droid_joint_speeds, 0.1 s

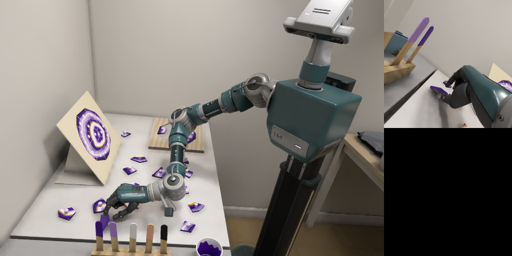R joints 39 45 -74 101 -27 -77 102, 603 -221 846, 57 -25 -78, 71 -32 63, 9, tips 15 30 124, 15 63 125, 7 44 74, -9 40 66, -22 39 60. Torso joints 718. Base. Camera 805 391 1512, -55 -69 -47, -81 58 10

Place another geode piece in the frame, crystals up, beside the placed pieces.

[0.00, -0.03, 0.00, -0.09, -0.01, 0.06, 0.03, 0.91, 0.000, 0.000, 0.000, 0.000, 0.000, 0.000, 0.000, 0.000, 0.000, 0.000, 0.000, 0.000, 0.000, 0.000, 0.000, 0.000, 0.000, 0.000, 0.00]
